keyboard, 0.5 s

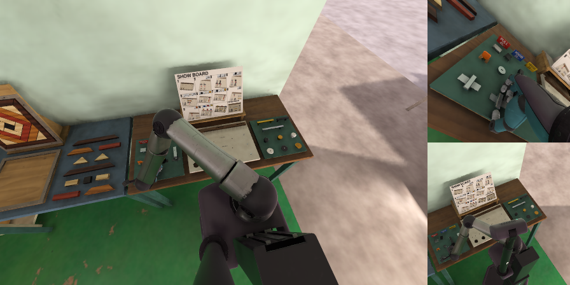R -351 877 282, 0 100 0, -20 0 98, 29, tips 16 16 107, 16 77 107, 6 43 75, -10 40 66, -21 39 59. Base. Head -12 60. Camera 1752, 0 87 50, 100 0 0

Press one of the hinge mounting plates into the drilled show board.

> x7 thumb 1 5 0 index 1 -7 0
